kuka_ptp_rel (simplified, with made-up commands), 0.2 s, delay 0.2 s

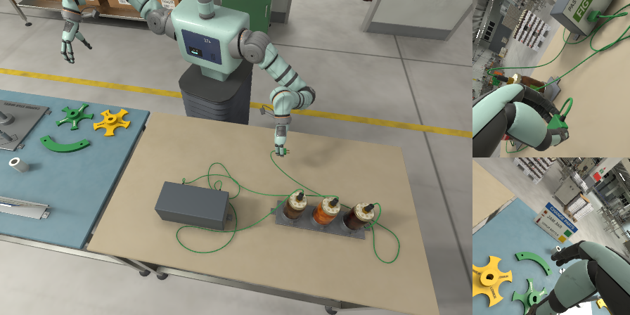R joints 23 126 -1 116 128 -67 52, 420 -359 317, 0 0 -100, 100 0 0, 81, tips 13 -10 103, 18 89 104, 3 90 105. L joints 0 55 29 127 82 -123 64, 368 493 118, -6 20 -98, -95 -31 0, 19, tips 15 -24 104, 19 -56 105, 4 -56 105. Torso joints 262. Base. Camera 947 564 916, -50 -22 -84, -43 90 1

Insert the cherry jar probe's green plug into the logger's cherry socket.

R: PTP_REL {A1 0.54, A2 0.10, A3 -0.16, A4 -0.12, A5 0.39, A6 -0.31, A7 -0.07}
L: PTP_REL {A1 5.44, A2 -1.58, A3 -5.37, A4 -1.09, A5 0.72, A6 3.14, A7 -8.69}
L: GRIP(4.4)
L: SET_middle({middle_x 0.0, middle_y 0.4, middle_z -1.0})
SET_torso({t1 -1.8})
